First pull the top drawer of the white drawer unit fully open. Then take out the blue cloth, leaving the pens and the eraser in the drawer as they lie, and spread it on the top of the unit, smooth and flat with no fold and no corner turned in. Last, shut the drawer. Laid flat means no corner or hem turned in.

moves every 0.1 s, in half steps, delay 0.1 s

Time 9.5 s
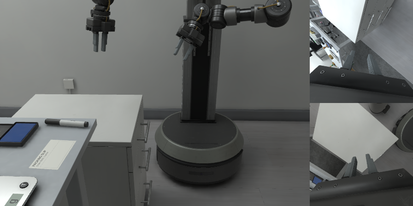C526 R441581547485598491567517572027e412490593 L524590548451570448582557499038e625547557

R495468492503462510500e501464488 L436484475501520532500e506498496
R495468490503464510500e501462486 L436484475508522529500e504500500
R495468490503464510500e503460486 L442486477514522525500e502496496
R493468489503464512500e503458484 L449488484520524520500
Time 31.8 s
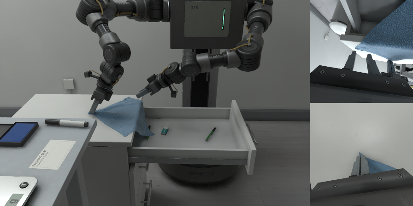C526 R428643529453588506512500599002e434542560 L482638559424558528465500406032e597587535

R409500509e461514541 L613502493500482498500e616516481
R409502507500502502500e463518541 L613502493500480498500e615516489
R409502507500502504500e467522539 L611502493500480500500e615514497
R409502507e471524536 L613504493500482500500e616514505
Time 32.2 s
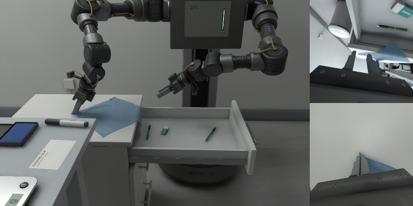C526 R409643530452588507514499599002e426544568 L505638558421559517479500402032e621590531

R415502507500502502500e473526534 L613506493500482500500e617514513
R433504507500502502500e480524524 L611506493500482500500e619514522
R453508506500502502500 L611508493500480502500e620512530
R472512502 L613508493500480502500e623512542
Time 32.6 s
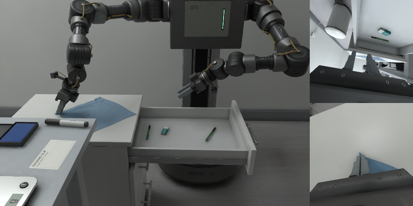C526 R392644531451587508515499599002e421549575 L528639556419559506493499400032e645593533

R482514501498500500527 L615508493500482502500e624512554
R490510499 L613508493500482502500e625508564
L611512491500480502500e622504574
R498508500500500500500 L609512491500480502500e618496582
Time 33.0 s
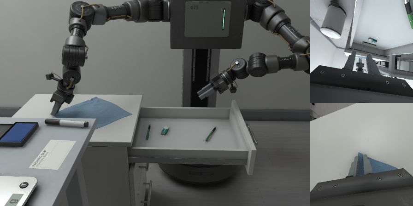C526 R388645532451587508516500599020e420551576 L552640555418557494506499400032e671595544

L611514493500482502500
L611514493500482504500
R502504502 L611514491500480504500
R506488502 L609514491500480504500
